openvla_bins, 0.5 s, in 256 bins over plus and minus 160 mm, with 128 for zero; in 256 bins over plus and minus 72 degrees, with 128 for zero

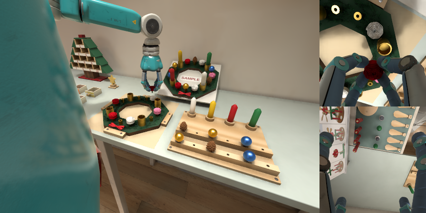R 512 -49 -98, 0 86 51, -55 -43 72, 126, tips 0 -73 123, 72 0 123, 0 72 123, -72 0 123. L -31 -77 551, 0 86 51, 66 -38 65, 21, tips 0 17 122, 17 0 122, 0 -17 122, -18 0 122. Base. Head 57 31. Camera 314, 0 -86 -51

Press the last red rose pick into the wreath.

128 128 128 128 128 128 255 128 128 128 128 128 128 128 128 128 128 128 128 79 104 170 129 117 122 12 128 128 128 129 128 129 128 128 128 128 128 129 128 128 128 128 128
